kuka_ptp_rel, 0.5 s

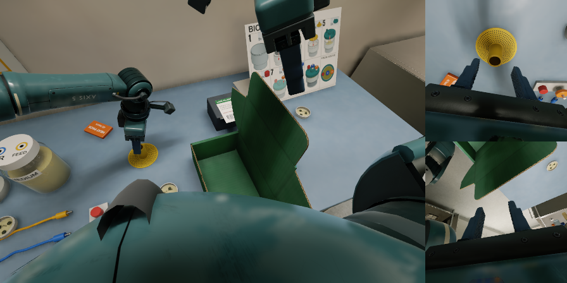R joints 142 37 -115 119 -48 106 3, 297 -207 1247, -17 -40 -90, 92 -39 -1, 44. L joints 89 11 -115 75 -93 77 -35, 507 83 933, 5 24 -97, -98 20 0, 59. Torso joints 495. Base. Head -18 54. Camera 99 -22 1414, 56 -18 -80, -31 -95 0

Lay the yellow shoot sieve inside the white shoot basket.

R: PTP_REL {A1 -0.06, A2 -0.03, A3 0.08, A4 -0.03, A5 0.00, A6 0.04, A7 0.05}
L: PTP_REL {A1 -4.02, A2 -0.96, A3 -1.47, A4 -4.12, A5 -2.06, A6 -3.12, A7 -1.38}
